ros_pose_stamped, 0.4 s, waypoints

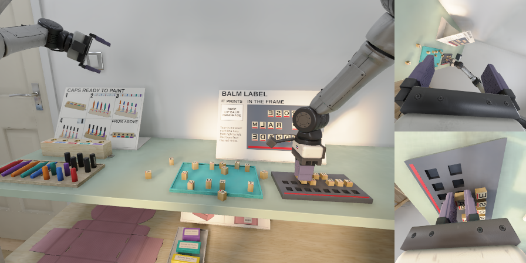R 258 -387 844, 0 0 -100, 95 30 0, 19. L 224 328 1194, 62 -66 -42, 27 -33 91, 94. Base. Camera -434 -331 1151, 89 38 -27, 39 -92 0
right_pose: {position: {x: 0.2582, y: -0.3871, z: 0.8441}, orientation: {x: 0.593, y: 0.805, z: -0.001, w: 0.001}}
right_gripper: {position: 0.0188}
left_pose: {position: {x: 0.2235, y: 0.3275, z: 1.1942}, orientation: {x: 0.788, y: 0.300, z: 0.203, w: 0.498}}
left_gripper: {position: 0.0940}
base: {forward: 0.0000, left: 0.0000, turn_left: 0.000}

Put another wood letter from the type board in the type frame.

right_pose: {position: {x: 0.2586, y: -0.3870, z: 0.8302}, orientation: {x: 0.589, y: 0.808, z: 0.000, w: 0.001}}
right_gripper: {position: 0.0088}
left_pose: {position: {x: 0.2241, y: 0.3274, z: 1.1945}, orientation: {x: 0.788, y: 0.300, z: 0.203, w: 0.498}}
base: {forward: -0.0002, left: 0.0001, turn_left: 0.000}
